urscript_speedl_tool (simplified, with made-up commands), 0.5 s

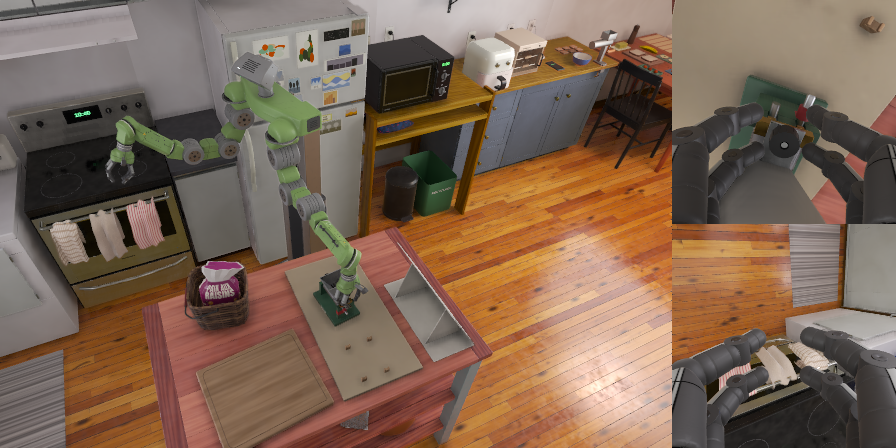R -956 1295 1637, -37 90 -23, -84 -43 -32, 27, tips 18 -21 146, 18 21 147, -18 21 146, -18 -22 147. L 58 1524 1148, 1 100 -1, -66 0 -75, 33, tips 18 25 147, 18 -25 147, -18 -24 147, -18 24 147. Base. Camera 1666, 0 69 72, 100 -1 0

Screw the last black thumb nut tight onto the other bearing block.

right: speedl(in_tool([0.003, -0.001, -0.001, 0.00, 0.00, 0.00]), a=5)
right: rq_move(201)
right: set_thumb([0.000, 0.000, 0.000])
right: set_index([0.000, 0.000, 0.000])
right: set_middle([0.000, 0.000, 0.000])
right: set_ring([0.000, 0.000, 0.000])
left: speedl(in_tool([0.005, 0.000, 0.003, 0.00, 0.00, -0.04]), a=5)
left: rq_move(188)
left: set_thumb([0.000, 0.000, 0.000])
left: set_index([0.000, 0.000, 0.000])
left: set_middle([0.000, 0.000, 0.000])
left: set_ring([0.000, 0.000, -0.002])
set_base([0.000, 0.001, 0.001])
